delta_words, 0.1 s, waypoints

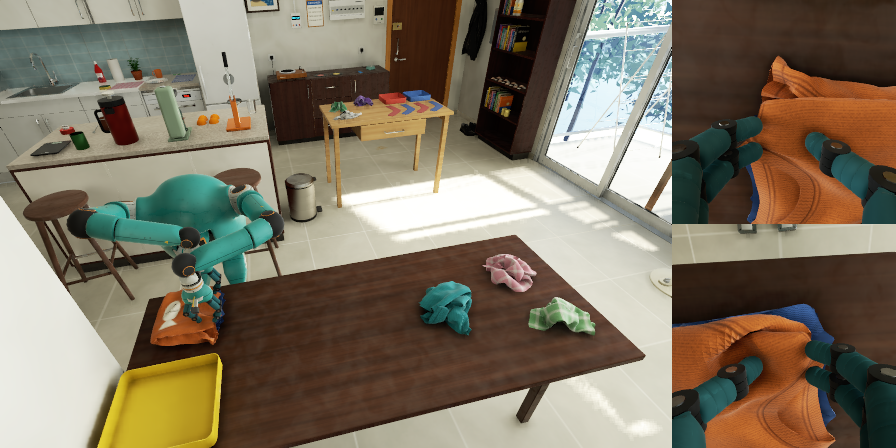R -506 886 877, 0 100 -1, 98 0 20, 34, tips 0 -26 145, 12 25 147, -12 25 146. L -469 888 750, 0 100 1, -98 0 -21, 34, tips 0 26 145, 12 -25 146, -12 -25 147. Base. Camera 959, -3 58 82, 100 5 0

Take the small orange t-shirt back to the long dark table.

R down 1 tipaway 0 open 1t500501500i500498500m500498500 L down 1 tipaway 0t500499500i500501500m500502500 B500500500
